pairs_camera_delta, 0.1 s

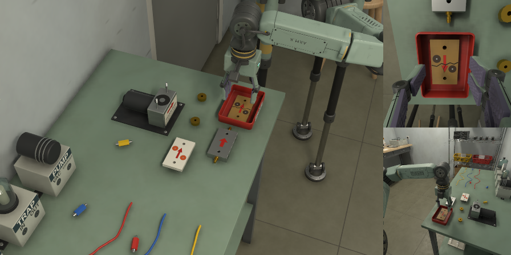R 132 -92 1381, 2 66 75, -93 -26 25, 64. Base. Camera 1057, -2 -66 -75

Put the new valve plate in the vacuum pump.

position x=-39 y=+23 z=-30 rotation rx=+0.1 ry=+0.1 rz=-0.1 grip=+9 | base forward=+0 left=+0 turn_left=+0.0
